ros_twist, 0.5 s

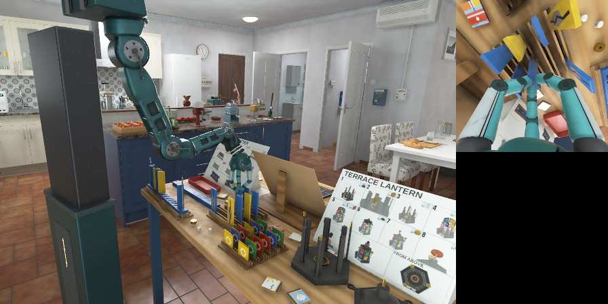R 472 -159 140, 0 0 -100, -27 96 0, 4, tips 0 -8 151, 13 8 153, -7 4 151. Base. Camera -419 -825 589, 75 62 -25, 64 -77 2

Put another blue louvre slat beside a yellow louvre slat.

twist: {linear: {x: 0.000, y: 0.000, z: 0.051}, angular: {x: 0.00, y: 0.00, z: 0.00}}
gripper: {position: 0.000}
thumb: {thumb_x: 0.000, thumb_y: 0.000, thumb_z: 0.000}
index: {index_x: 0.000, index_y: 0.000, index_z: 0.000}
middle: {middle_x: 0.000, middle_y: 0.000, middle_z: 0.000}
cmd_vel: {linear: {x: 0.000, y: 0.000}, angular: {z: 0.000}}
